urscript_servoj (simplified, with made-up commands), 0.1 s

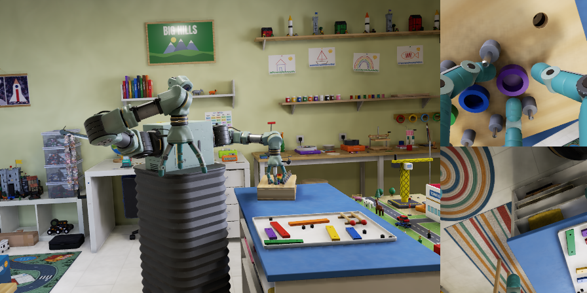R joints 111 51 -85 105 -122 136 96, 443 -274 331, 0 0 -100, 0 100 0, 142, tips 0 -82 147, 71 41 147, -71 41 147. L joints 98 139 -101 114 -129 104 -108, 36 621 92, 2 -1 -100, 63 -78 2, 41, tips 0 29 147, 25 -14 147, -24 -14 146. Torso joints 362. Base. Camera 1598 -1043 557, -77 63 -11, 63 77 -5
right: servoj([1.9318, 0.8907, -1.4777, 1.8326, -2.1350, 2.3753, 1.6802])
right: rq_move(0)
right: set_thumb([0.000, -0.082, 0.147])
right: set_index([0.071, 0.041, 0.147])
right: set_middle([-0.071, 0.041, 0.147])
left: servoj([1.7058, 2.4192, -1.7584, 1.9819, -2.2564, 1.8144, -1.8868])
left: rq_move(181)
left: set_thumb([0.000, 0.029, 0.147])
left: set_index([0.025, -0.014, 0.147])
left: set_middle([-0.024, -0.014, 0.146])
set_torso([0.362])
set_base([0.000, 0.000, 0.0000])

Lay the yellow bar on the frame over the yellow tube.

left: servoj([1.6943, 2.4183, -1.7398, 1.9838, -2.2485, 1.8233, -1.8904])
left: rq_move(180)
left: set_thumb([0.000, 0.028, 0.147])
left: set_middle([-0.025, -0.014, 0.146])
